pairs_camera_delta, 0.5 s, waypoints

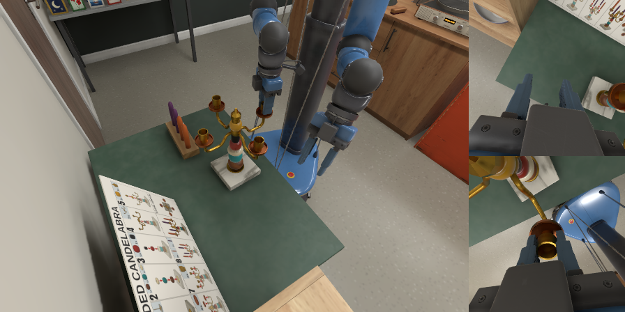R 100 -160 804, 0 64 77, -27 -74 61, 29. L 193 21 614, -33 84 43, -75 -51 41, 43. Base. Camera 1519, 0 -64 -77

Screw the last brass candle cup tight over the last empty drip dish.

R: position x=+0 y=+0 z=-1 rotation rx=+0.0 ry=+38.2 rz=+46.3 grip=-10 | base forward=+0 left=+0 turn_left=+0.0
